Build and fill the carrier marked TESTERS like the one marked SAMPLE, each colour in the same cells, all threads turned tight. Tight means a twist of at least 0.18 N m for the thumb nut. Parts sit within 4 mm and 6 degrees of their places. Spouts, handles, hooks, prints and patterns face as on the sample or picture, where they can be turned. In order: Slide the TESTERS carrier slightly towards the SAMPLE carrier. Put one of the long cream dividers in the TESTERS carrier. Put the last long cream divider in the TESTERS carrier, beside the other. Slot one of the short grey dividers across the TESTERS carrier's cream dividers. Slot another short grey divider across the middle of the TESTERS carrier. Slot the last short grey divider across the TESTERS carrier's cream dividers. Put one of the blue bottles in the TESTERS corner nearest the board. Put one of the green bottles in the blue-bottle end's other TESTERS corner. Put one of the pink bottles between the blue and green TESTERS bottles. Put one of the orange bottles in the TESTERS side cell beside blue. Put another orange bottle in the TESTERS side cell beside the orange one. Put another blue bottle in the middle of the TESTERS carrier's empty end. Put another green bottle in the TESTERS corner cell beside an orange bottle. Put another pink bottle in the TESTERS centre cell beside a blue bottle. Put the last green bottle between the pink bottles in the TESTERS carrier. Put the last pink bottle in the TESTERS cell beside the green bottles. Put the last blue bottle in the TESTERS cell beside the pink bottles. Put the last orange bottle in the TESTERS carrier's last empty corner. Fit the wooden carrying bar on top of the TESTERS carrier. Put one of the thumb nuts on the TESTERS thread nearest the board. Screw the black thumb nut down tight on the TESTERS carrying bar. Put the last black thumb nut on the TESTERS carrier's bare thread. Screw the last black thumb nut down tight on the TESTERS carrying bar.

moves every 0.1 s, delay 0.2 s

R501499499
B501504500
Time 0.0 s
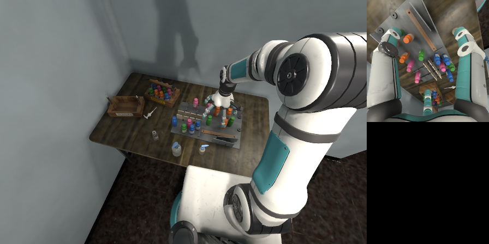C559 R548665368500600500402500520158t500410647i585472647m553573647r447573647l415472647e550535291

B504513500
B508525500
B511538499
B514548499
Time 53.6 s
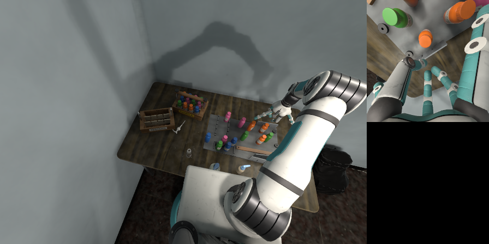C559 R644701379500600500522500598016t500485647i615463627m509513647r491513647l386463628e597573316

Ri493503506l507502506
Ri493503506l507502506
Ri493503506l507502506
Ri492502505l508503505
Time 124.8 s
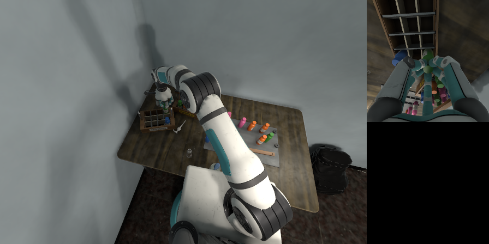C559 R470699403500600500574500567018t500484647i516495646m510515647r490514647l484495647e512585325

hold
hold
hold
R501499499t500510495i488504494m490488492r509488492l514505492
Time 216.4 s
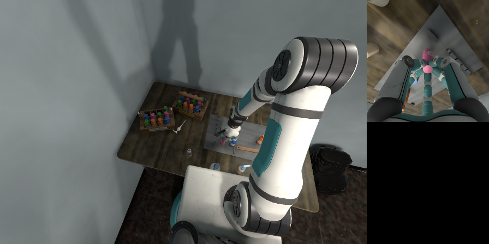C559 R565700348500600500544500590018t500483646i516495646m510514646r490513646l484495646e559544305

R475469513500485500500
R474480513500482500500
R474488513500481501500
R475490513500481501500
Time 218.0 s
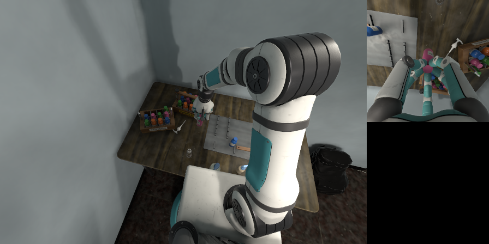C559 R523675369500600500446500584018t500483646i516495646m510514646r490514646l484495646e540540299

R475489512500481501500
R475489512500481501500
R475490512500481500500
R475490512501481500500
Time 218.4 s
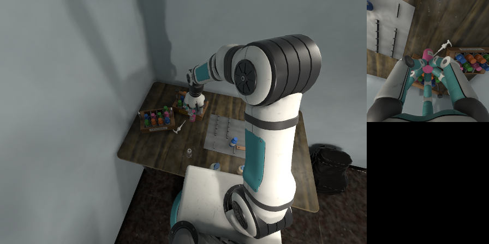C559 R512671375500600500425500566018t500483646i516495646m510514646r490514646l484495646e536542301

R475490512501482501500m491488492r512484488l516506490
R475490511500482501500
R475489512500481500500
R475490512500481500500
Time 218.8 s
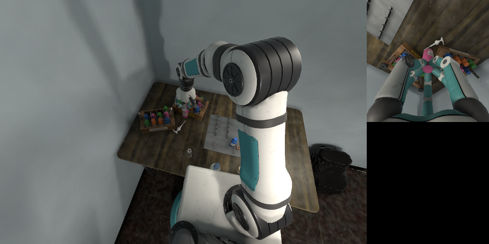C559 R502668379500600500411500546018t500483646i516495646m510514646r490514646l484495646e532544303

R475491512501481500500
R475492512501481501500
R474492512500482501500
R475493512500482500500
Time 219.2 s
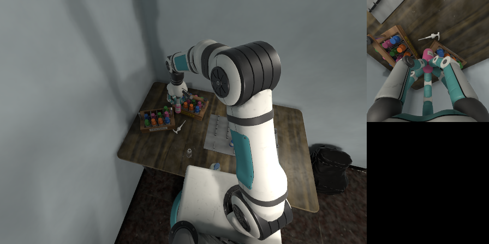C559 R491664385500600500402500519018t500483646i516495646m510514646r490514646l484495646e528548306

R474495512500481500500
R474496512501481500500
R474498512501481501500
R474500512500481501500
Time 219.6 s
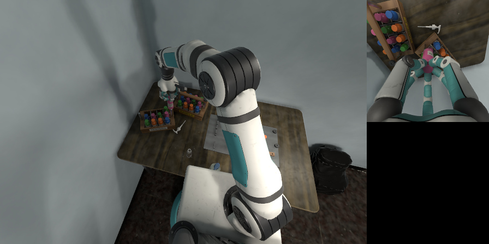C559 R478662392500600500401500488018t500483646i516495646m510514646r490514646l484495646e521556310

R475505512500482500500
R476510512501482500500
R477519511501482500500
R480526509500484501500
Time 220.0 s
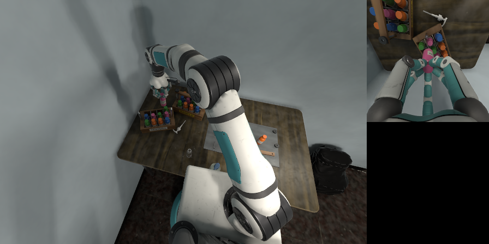C559 R467663397500600500408500461018t500483646i516495646m510514646r490514646l484495646e515565315

R487530505500489501500
R494526502501494500500
R499515500i483507489r513484488l515506491
R500504499
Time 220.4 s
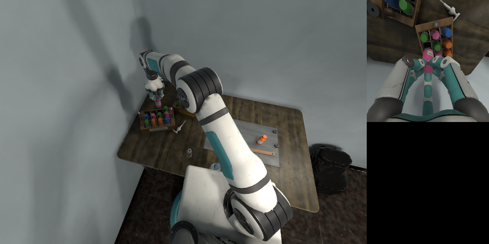C559 R460673401500600499417499444018t500483646i516495646m510514646r490514646l484495646e511574319

R501498499500500501500
hold
hold
R502510499
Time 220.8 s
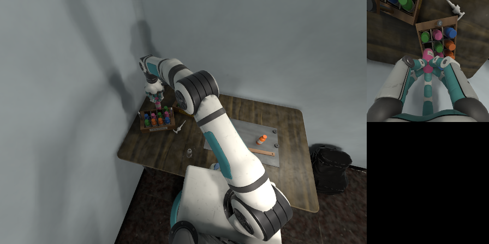C559 R459677401500600500418500442018t500484646i516495646m510514646r490514646l484496646e510577320

R502523500500501500500
R502535500
R501538500
R501538498
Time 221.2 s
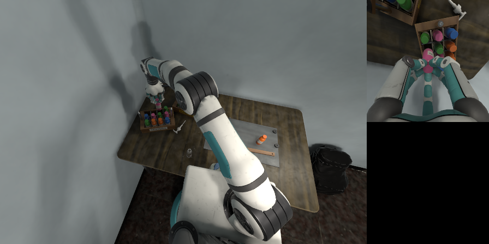C559 R459682402500600500418500443018t500484646i516495646m510514646r490514646l484496646e509579322

R501533498501500500500
R500525499
R500517499
R501508499t500513492m491489492r513483487l515505491
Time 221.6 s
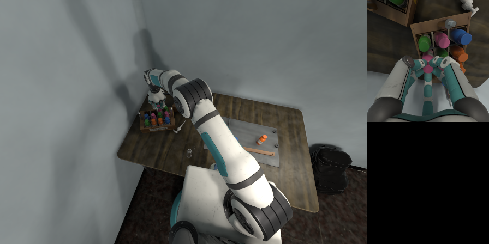C559 R460699402500600500418500443018t500484646i516495646m510514646r490514646l484496646e508588324

hold
hold
hold
Rt500510495i487505493m493491495r510487491l511504494
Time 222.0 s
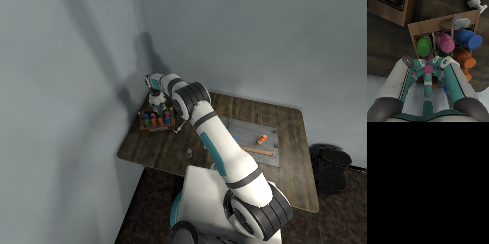C559 R460704402500600500418500443018t500484646i516496646m510514646r490514646l484496646e507592325

Rt500503498i495502498m498497498r504495497l504501498
Rt500499500i501500500m500501500r500501500l499500500
hold
Rt500499500m500501500r500500499
Ri501500500m501500500r500500499l499500500
Rt500498500i502499500m501502500r499502500l498499500
Ri502499499m501502499
hold
Rt500499500i502499500m501500500r499501500
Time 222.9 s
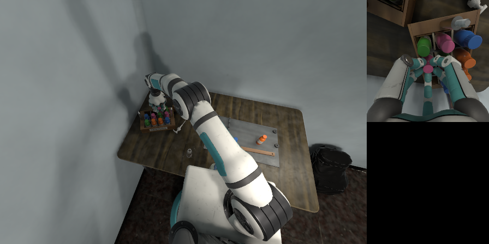C559 R460704402500600500418500443025t500480646i519494646m512517646r489517647l481495646e507592325

R501496499t500499500m501500501l499499500
R501485499t500499500
R503472498t500499500r499500500
R511462493
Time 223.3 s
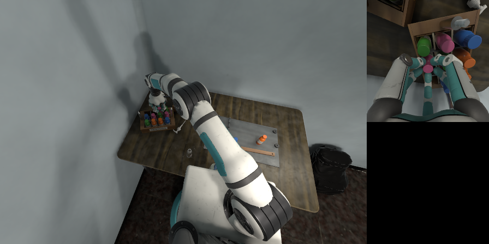C559 R460702402500600500418500443027t500479646i521494646m513518646r488518647l480494646e507590325

R522459488500501500500
R535466483500502500500
R543478479500503500500
R548489477499503500500
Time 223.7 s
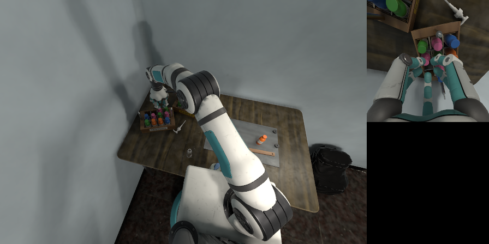C559 R468686398500600501417500444028t500479646i521494646m513518647r487518647l479494646e513573320

R549495476499503499500
R549498476500503499500
R549499476500504500500
R549499476500504500500
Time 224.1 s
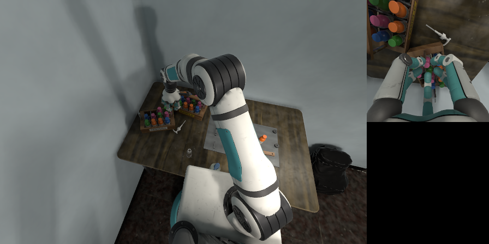C559 R488684388500600501415500448028t500479646i521494646m513518647r487518647l479494646e523558314

R549499476499503499500
R549499475499503499500
R549499475500503500500
R549499476500503500500
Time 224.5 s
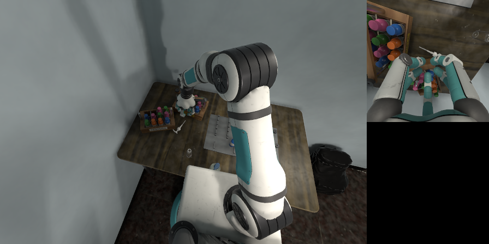C559 R509684378500600500412500452028t500479646i521494646m513518647r487518647l479494646e533549309

R550499476500503499500
R549499476500503499500
R549499476500503500500
R549499476500503500500
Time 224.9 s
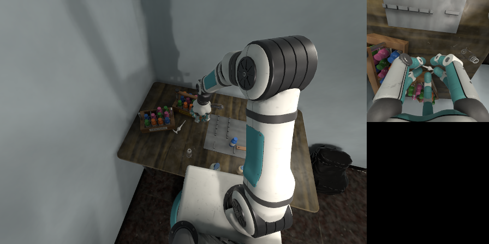C559 R527684369500600500410500456028t500479646i521494646m513518647r487518647l479494646e540544305

R549499476500503499500
R549499476499503499500
R549499476499503500500
R549500476500503500500
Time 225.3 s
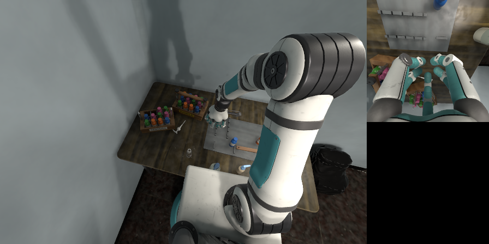C559 R551684358500600500408500461028t500479646i521494646m513518647r487518647l479494646e551539298

R549503476500503499500
R546510477500503499500
R541517480
R529523486500501499500
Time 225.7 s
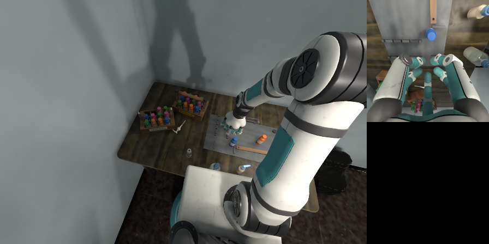C559 R569685350499600500407499464028t500479646i521494646m513518647r487518647l479494646e558537294

R515525492500501499500
R506516497
R502505499
hold
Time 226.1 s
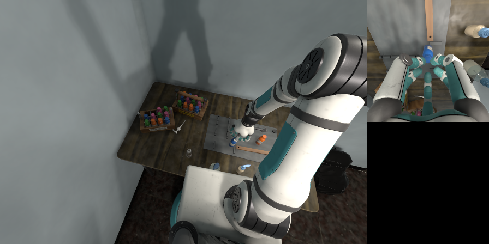C559 R579695344500600500406500466028t500479646i521494646m513518647r487518647l479494646e566542300

hold
R500508499t500499500i501499500m501501500r500501500l499499500
R500517499
R500520499
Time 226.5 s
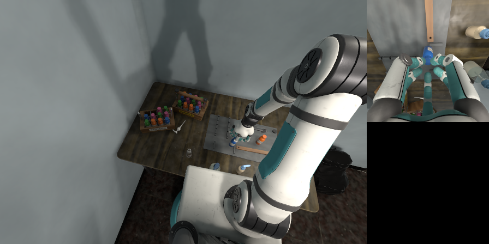C559 R579696345500600500406500466028t500478646i521493646m513518647r487518647l479493646e566542301

R500516499
R500509499
hold
hold
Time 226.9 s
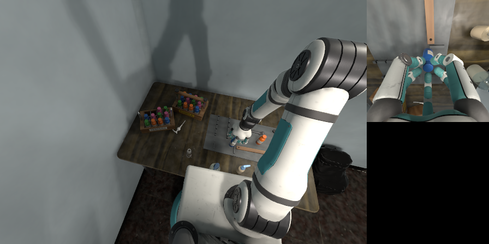C559 R579703344500600500406500466030t500478646i522493646m514519647r487518647l479493646e568547307

hold
Rt500503500i497501500m498497500r502497500l503501500
Rt500504500i496501500m497496500r503495500l504502500
Rm497496500
Rt500504500i496502500m497496500r503495500l504502500
Rt500500501i496502500m497496499r501499499l504501500
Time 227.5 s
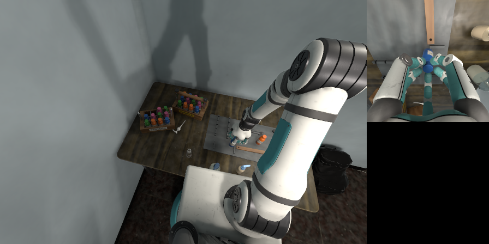C559 R579703345500600500406500466025t500480646i520493646m512517647r488517647l480493646e568547307

Rt500499500i498501500m499499499l502501500
Rt500505497i494502496m495494496r505493495l506502496
Rt500510494i488504492m492489492r509487492l513504492
Rt500513493i482506489m488484489r512483489l518506489
Ri483506490m489485489
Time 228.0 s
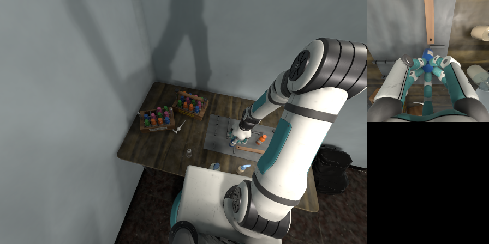C559 R579703344500600500406500466019t500482646i517494646m510514646r490514646l483495646e568547307

R500493499l516505490
R500481499m489486490
R493469502
R481462507
